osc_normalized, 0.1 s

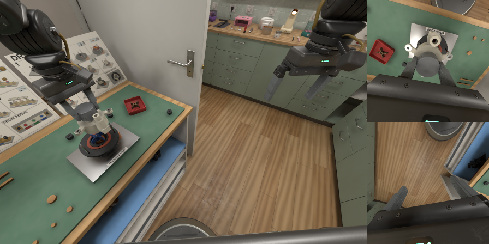R 425 -318 1125, 0 0 -100, 0 100 0, 110. L 455 275 1069, 0 0 -100, -81 59 0, 51. Camera 129 -4 1360, 67 -4 -74, -6 -100 0

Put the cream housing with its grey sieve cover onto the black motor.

[0.000, 0.000, 0.000, 0.000, 0.000, 0.000, -1.00, -0.018, 0.018, -0.024, 0.000, 0.000, 0.000, 0.22]
